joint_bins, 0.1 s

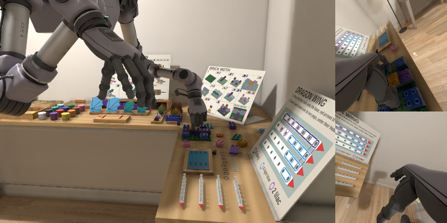R joints 7 24 133 21 -101 16, 451 -330 308, 0 0 -100, 100 0 0, 96, tips 15 -12 123, 26 105 124, 5 106 125, -16 106 122, -40 102 103. L joints -21 32 108 57 -62 -56, 319 341 31, 0 6 -100, -54 84 5, 27, tips 15 -17 108, 23 -75 109, 5 -43 74, -11 -40 66, -27 -38 59. Torso joints 633. Base. Camera 785 -767 414, -46 85 -25, 88 48 -1

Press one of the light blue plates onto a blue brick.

128 128 128 128 128 128 255 128 128 128 128 128 128 128 128 128 128 128 128 128 128 128 126 131 132 128 128 132 72 128 128 128 128 128 128 128 128 128 128 128 128 128 128 128 128 128 128 128
